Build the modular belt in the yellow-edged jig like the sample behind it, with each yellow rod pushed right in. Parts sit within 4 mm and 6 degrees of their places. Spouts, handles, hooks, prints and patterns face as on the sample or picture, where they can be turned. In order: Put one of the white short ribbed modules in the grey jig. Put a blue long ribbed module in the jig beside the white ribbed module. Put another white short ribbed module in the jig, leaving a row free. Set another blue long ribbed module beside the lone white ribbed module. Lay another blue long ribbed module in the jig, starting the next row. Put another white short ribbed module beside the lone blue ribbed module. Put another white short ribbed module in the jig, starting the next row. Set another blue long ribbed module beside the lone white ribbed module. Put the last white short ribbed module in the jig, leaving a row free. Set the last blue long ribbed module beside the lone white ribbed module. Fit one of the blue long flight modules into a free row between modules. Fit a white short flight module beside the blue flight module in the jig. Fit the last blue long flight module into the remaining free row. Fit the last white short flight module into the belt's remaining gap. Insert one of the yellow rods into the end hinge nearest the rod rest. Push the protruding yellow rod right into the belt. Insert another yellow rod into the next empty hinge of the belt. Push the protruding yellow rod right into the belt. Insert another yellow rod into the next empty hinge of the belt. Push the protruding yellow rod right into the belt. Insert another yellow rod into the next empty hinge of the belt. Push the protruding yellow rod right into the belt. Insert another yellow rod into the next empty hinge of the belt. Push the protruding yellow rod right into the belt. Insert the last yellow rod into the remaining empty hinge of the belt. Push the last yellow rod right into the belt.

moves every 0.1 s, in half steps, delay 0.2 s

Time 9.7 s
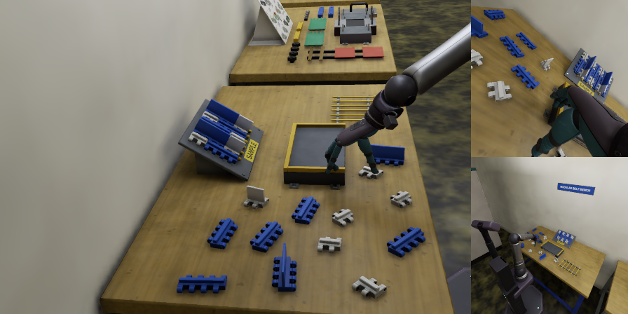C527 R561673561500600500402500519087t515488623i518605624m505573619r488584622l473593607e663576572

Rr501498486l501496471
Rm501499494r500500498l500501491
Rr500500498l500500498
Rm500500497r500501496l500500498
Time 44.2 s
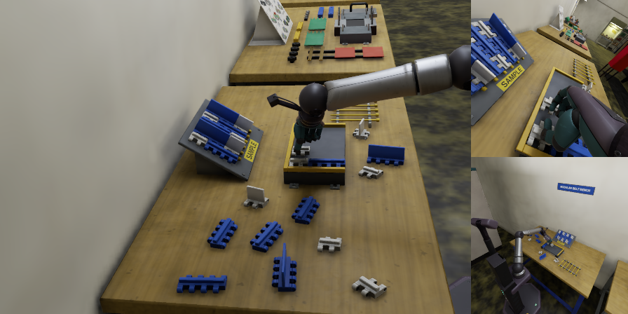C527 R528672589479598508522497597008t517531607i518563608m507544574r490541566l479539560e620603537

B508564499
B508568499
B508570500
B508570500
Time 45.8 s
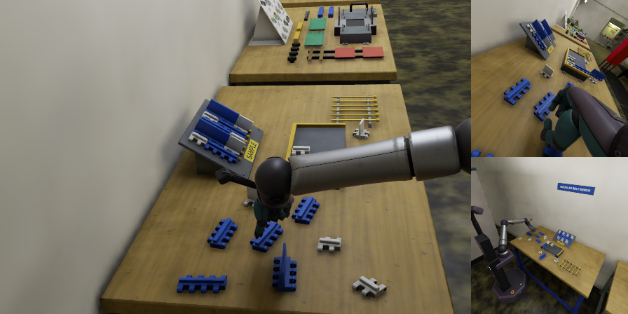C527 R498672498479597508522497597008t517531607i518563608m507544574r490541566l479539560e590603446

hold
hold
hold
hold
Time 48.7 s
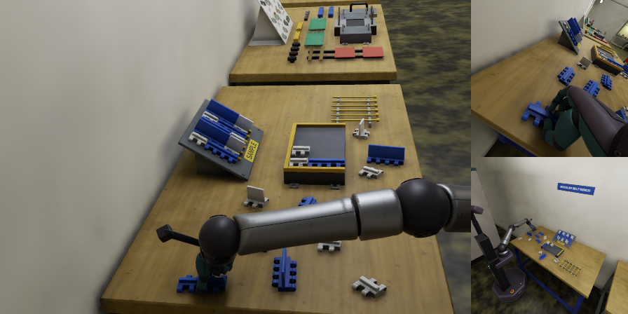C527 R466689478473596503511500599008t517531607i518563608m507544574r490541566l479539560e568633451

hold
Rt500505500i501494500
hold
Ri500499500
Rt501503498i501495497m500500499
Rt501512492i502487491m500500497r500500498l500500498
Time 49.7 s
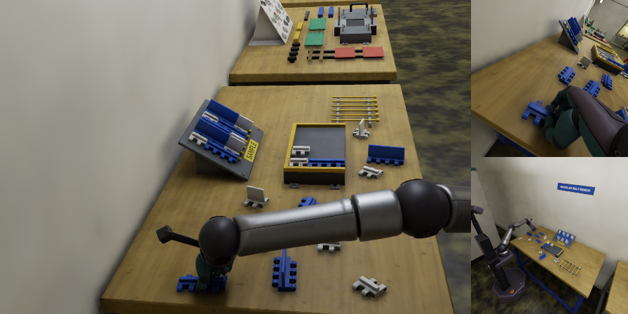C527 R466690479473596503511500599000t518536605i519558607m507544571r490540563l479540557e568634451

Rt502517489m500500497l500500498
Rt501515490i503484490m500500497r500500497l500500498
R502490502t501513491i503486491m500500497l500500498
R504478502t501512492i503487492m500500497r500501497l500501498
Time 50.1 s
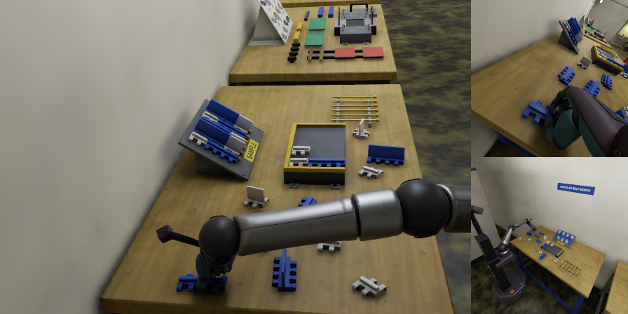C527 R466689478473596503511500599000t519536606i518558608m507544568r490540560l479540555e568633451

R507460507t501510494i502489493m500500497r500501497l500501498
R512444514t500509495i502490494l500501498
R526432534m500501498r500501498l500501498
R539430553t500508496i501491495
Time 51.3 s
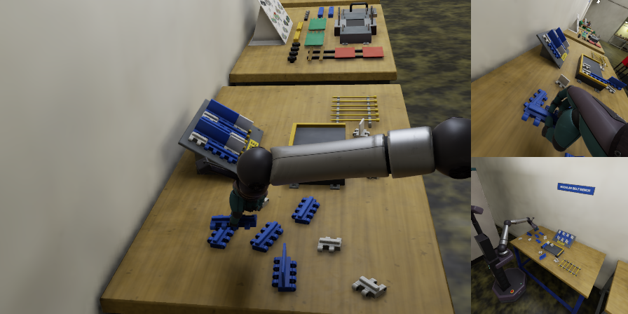C527 R488669510473596504513500599001t518536606i518558608m507545563r490543555l478542551e584604454

R579498609
R579498609
R581498609502502500500
R579498609
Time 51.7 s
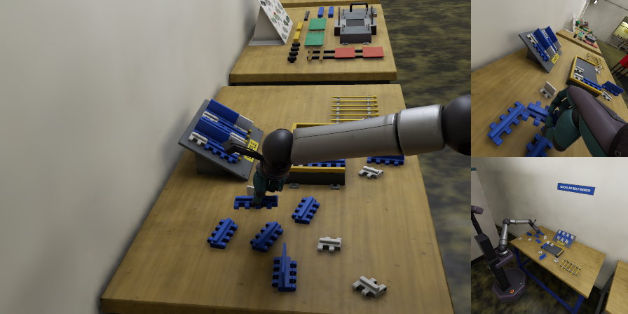C527 R501669529473596505514499599001t518536606i518558608m507545563r490543555l478542551e590597459

R579498609
R579498609500502500500
R579498609500504500500
R579498609
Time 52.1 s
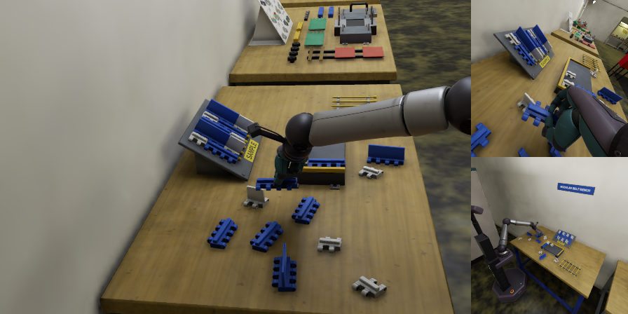C527 R515669548472596506515498599001t518536606i518558608m507545563r490543555l478542551e594592466

R579498609502502500500
R579500607502502500500
R577500607502502500500
R577500607
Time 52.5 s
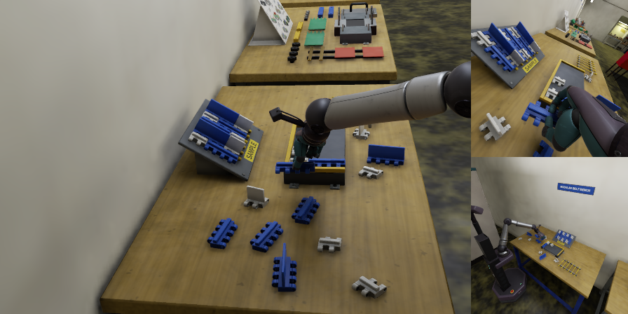C527 R528669568473596507517498599001t518536606i518558608m507545563r490543555l478542551e596589475

R579502609502502500500
R579502607
R575506605502504500500
R570508596
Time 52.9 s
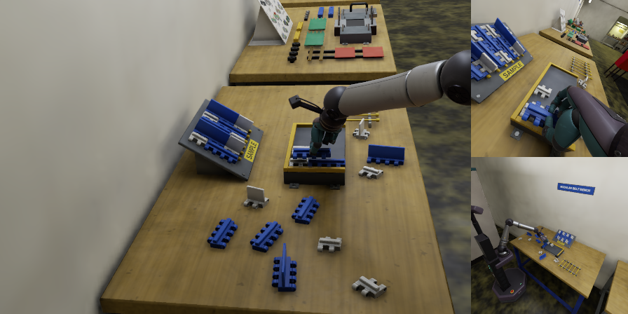C527 R542670587473596507518497598001t518536606i518558608m507545563r490543555l478542551e598588487

R555514576
R540514552
R521510527
hold
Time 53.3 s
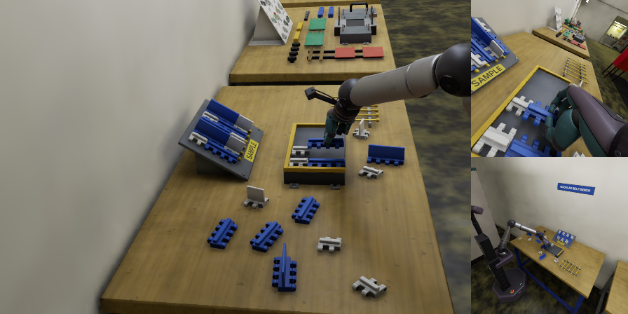C527 R552672601473596508519497598001t518536606i518558608m507545563r490543555l478542551e599588497

hold
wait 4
R502500498
hold
hold
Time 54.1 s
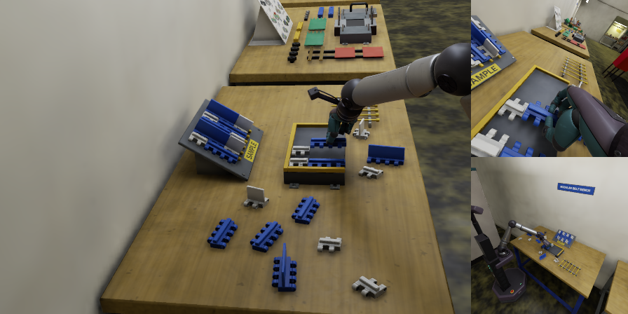C527 R553673603473596508519497598001t518536606i518558608m507545563r490543555l478542551e599589498

R500498498
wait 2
R501506496500502500500
R501514496
R501520496
R500518498500502500500
R502518498t502507497i502492495
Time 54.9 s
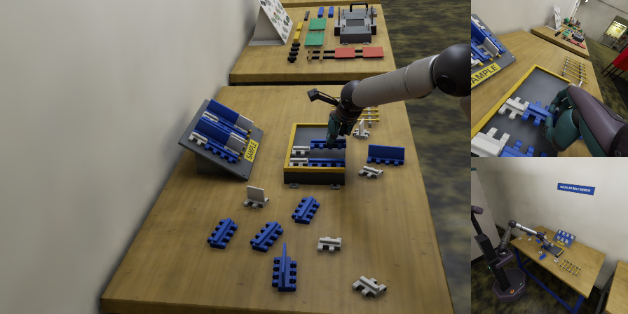C527 R552675602473596509520497598001t518536606i518558608m507545563r490543555l478542551e598590498

R502518498
R502514498
R500508500t500509497i501490495
R498504500
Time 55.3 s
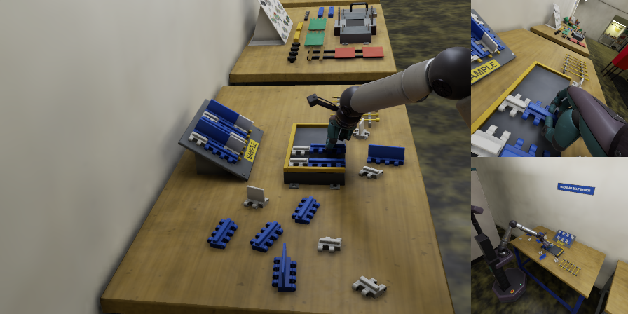C527 R552678602473596509521497598001t519535606i519557607m507545563r490543555l478542551e596591498

hold
hold
Rt501508496i502491494
Rt501507497i502492495
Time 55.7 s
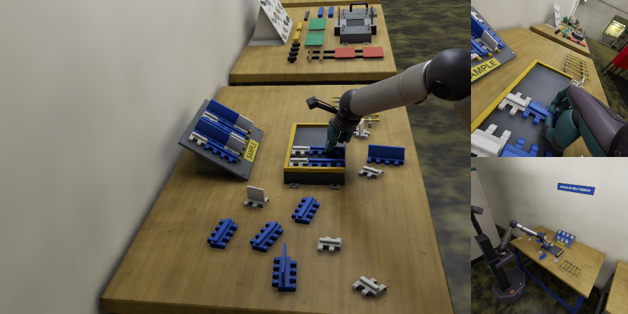C527 R552679602473596509521497598000t518536606i518557608m507545563r490543555l478542551e596591498

Rt501506497
R502498500500494500500t500506497
R502498500500490500500
R502498500500490500500
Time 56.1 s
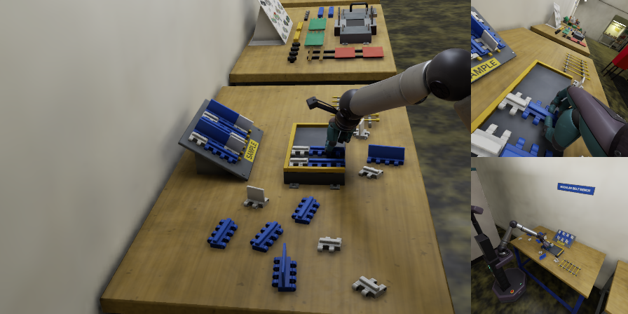C527 R552679602473596509520497598001t519536606i519557608m507545563r490543555l478542551e596591498

hold
hold
hold
hold
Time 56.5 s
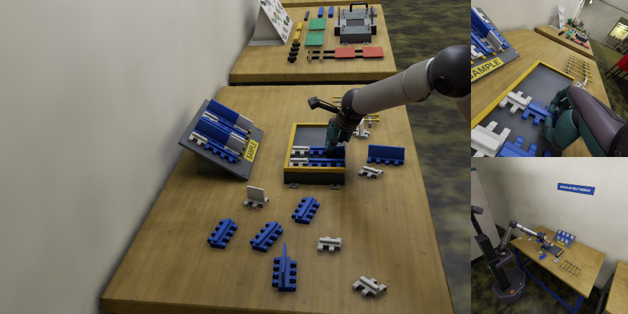C527 R552679602473596507516497599001t518535606i519557608m507545563r490543555l478542551e598590500

Rt500505498i500494497
Rt500502499i500498499
Rt500499500i500501500
Rt500496501i500503500
Rt500496500i500504500
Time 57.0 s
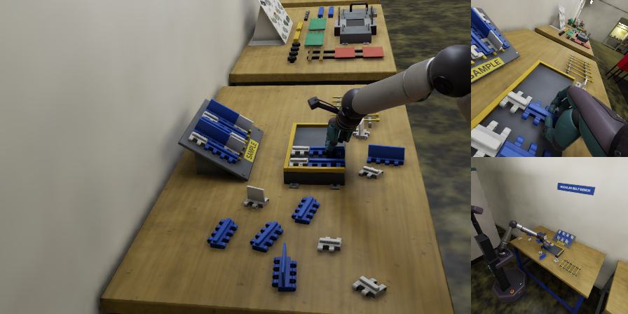C527 R552679602473596507515497599002t518535606i519558608m507545563r490543555l478542551e598590500

hold
Ri500503500m500499504r500499502l500499501
R502498498m500499506r500498506l501498505
Ri499501500r500498504l500498504
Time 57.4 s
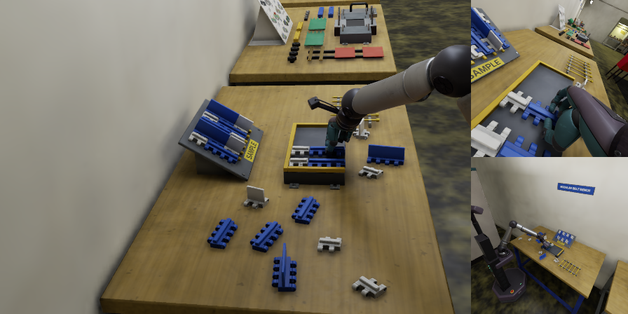C527 R552679602473596507515497599007t518531606i518562608m507545563r490543556l478542551e598590500

R502496500t499500500m499500506r500497504l501498504
R502494500m499500506r500498504l501499504
R500484498
R497476492500496500500
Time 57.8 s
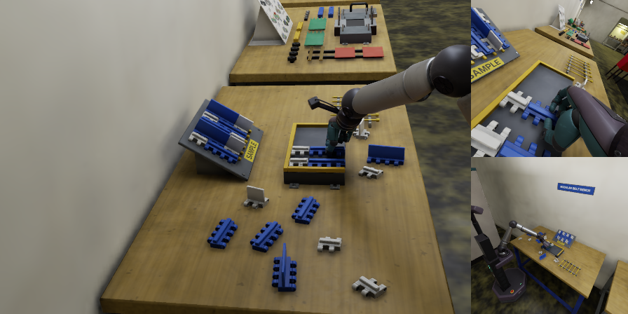C527 R552679602473596507515497599007t518531606i518563608m506544571r490540562l479539556e598590500

R480472465500486500500r500500502l500500502
R464476435498474500500
R449482411498464498500
R442486400498460498500r500501501
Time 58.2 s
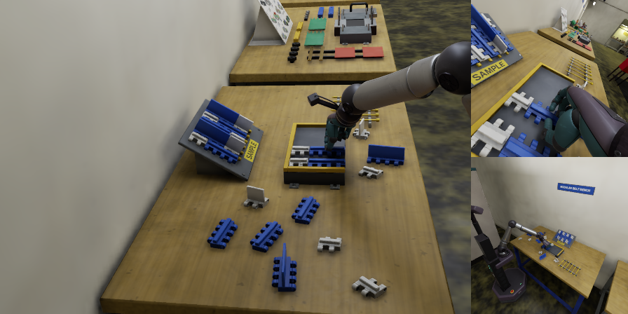C527 R549675597473596505508497600007t517531606i518563608m506543574r490539565l479539559e601587497

R437492395500458498500
R437494393500456498500
R437498393500456498500
R439496393498456498500
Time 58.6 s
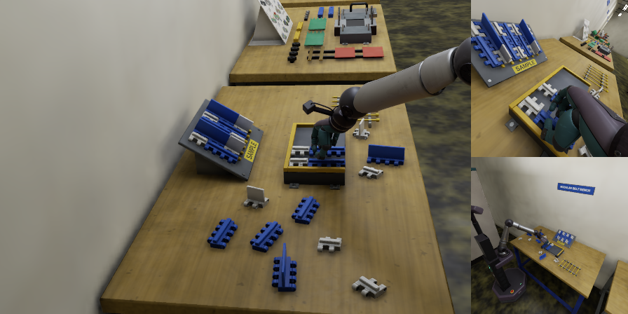C527 R538673579474597498483497599007t517531606i518563608m506543574r490540566l479539560e608583492

R439498393498458498500
R437498393498458498500
R437498393500458498500
R437500393500456498500
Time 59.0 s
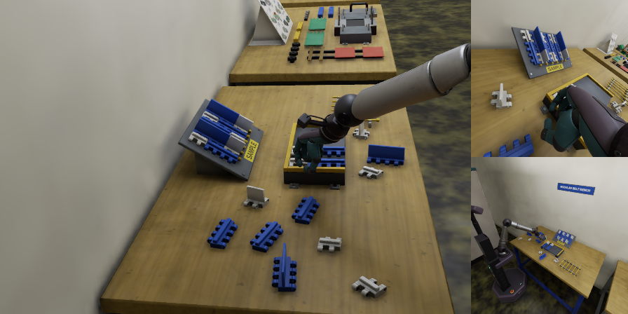C527 R527673559477597491458498591007t517531606i518563608m506543574r490540566l479539560e612581490

R437502393500456498500
R437504393500456498500
R437508393500458498500
R439514395500458498500
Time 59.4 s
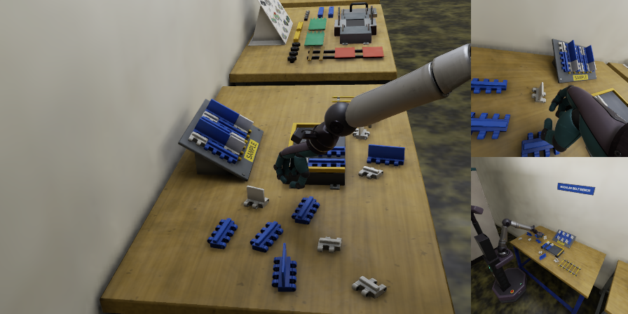C527 R516674540482597486435499576007t517531606i518563608m506543574r490540566l479539560e612580490

R442524402500460498500
R449532413500464498500
R462536437500474500500
R477532461500484500500
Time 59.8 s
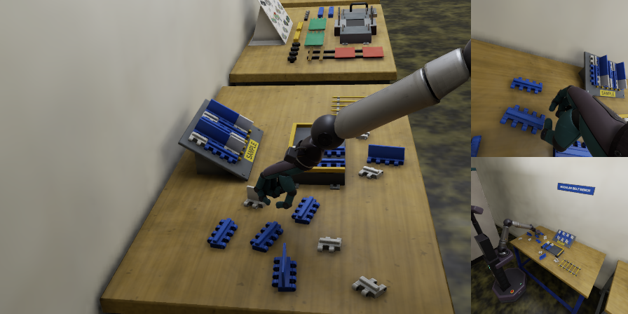C527 R505678522488598483419500558007t517531606i518563608m506543574r490540566l479539560e608583492

R492522483
hold
hold
R502498500
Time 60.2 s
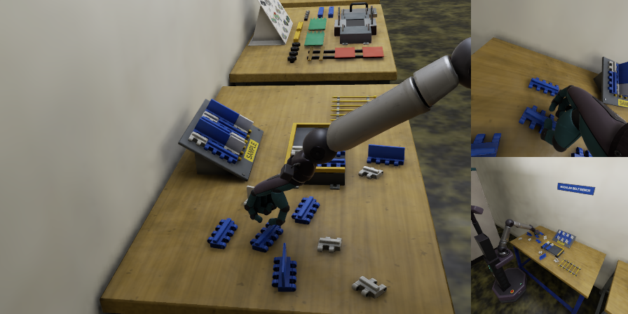C527 R502682517489598482415500552007t517531606i518563608m506543574r490540566l479539560e605584493

hold
hold
hold
R502498502
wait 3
R502512500
R502524500
R502534500
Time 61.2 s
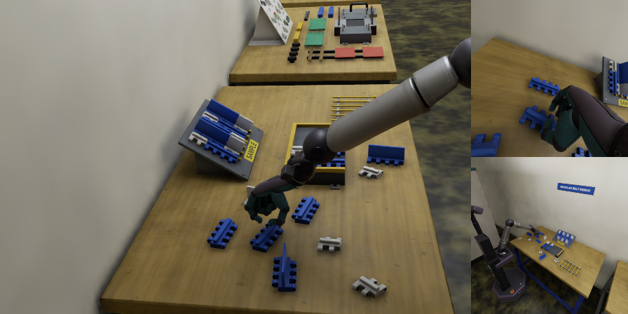C527 R502682517489598482415500552007t517531606i518563608m506543574r490540566l479539560e605585493

R502532500
R502526500
R502518500
R502508500
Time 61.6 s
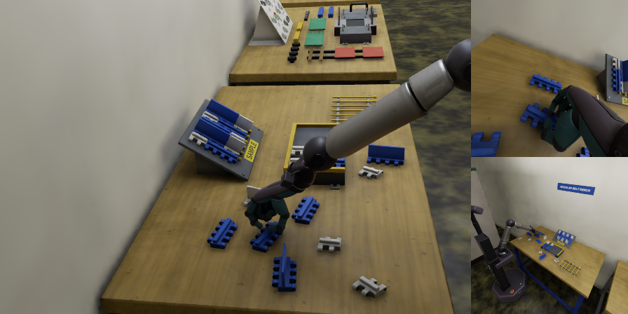C527 R502688517489598482415500552007t517531606i518563608m506543574r490540566l479539560e602586494

hold
hold
hold
Ri500500499
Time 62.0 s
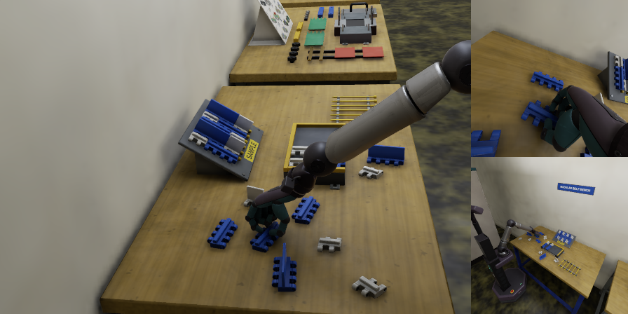C527 R502689517489598482415500552007t517531606i518563608m506543574r490540566l479539560e601587495

R502500500500498500500t500505500i501494499
Ri501495500
hold
Rt500499500i500499500
Rt501505496i501492495m500500499r500500499l500500499
Rt502513491i503485490m500500497r500500497l501500497
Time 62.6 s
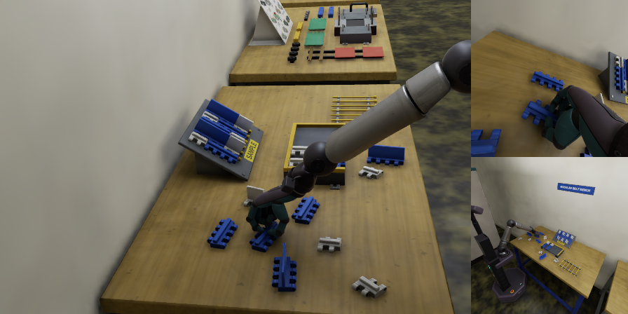C527 R502689517489598482414500552002t517535606i519559608m506544574r490540566l479539560e601587495

Rt503518489i504482488
Rt502515492i503485491m500500497r500500497
Rt501513494i502487494m500500497r500500497l501500497
Rt500508496i501492496m500500497
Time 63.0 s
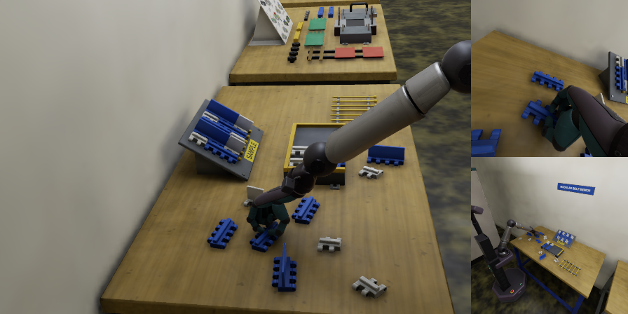C527 R502690517489598482414500552000t518535605i519557607m506544571r491540563l479539557e601587495

R502494500t500505498i499495497m500500497r500500497
R502484500t500504498m500500497r499500497l500500498
R503468504500502500500t501503498i499496497m500500497l500500498
R505450509500504500500t501503499i500496498m501500497r500501497
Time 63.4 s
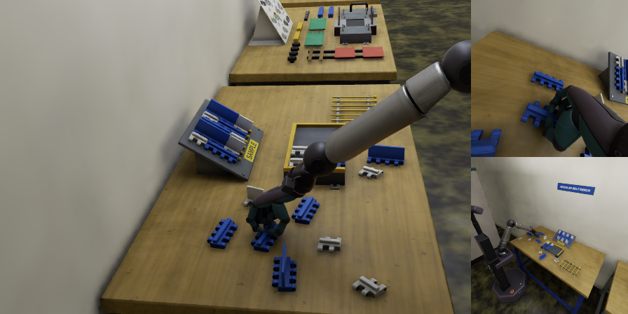C527 R502689517489598482414500552000t517535606i519557608m506544567r491540560l480539554e602586495

R511436526500510500500r500501498l500501499
R522430547498516500500i501497498m500501498
R533430573498526498500t500503499m500501499r499502499
R542438596498534498500m500501500l500501500
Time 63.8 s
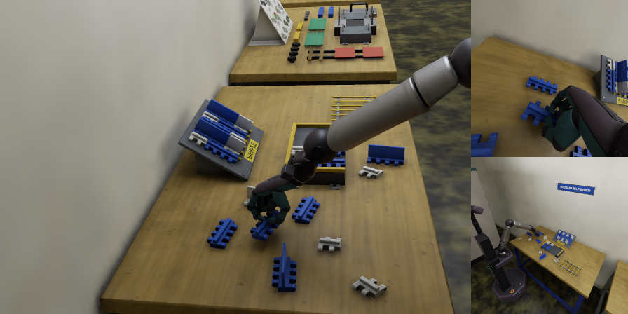C527 R504679521488598483417500556001t518535606i518557608m507544564r490541557l479540552e607583493

R548452609498540498500
R551466618498542498500t500504498i500496498l500501499
R553478622498544498500t500503498m500500499l500501499
R553488624498544498500i500497499
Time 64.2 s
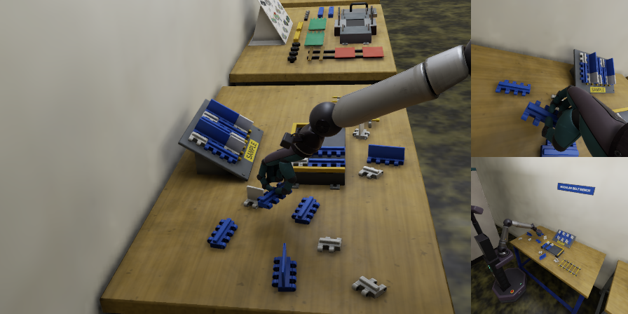C527 R511670539486598484432502573001t518535606i519557608m507545564r490542557l478541552e611581492

R555496624498544498500t501503499i501497498m499500500
R555498624496544499500m500500501
R555498624496544499500i501496498l501500501
R555498624498544500500e478520533
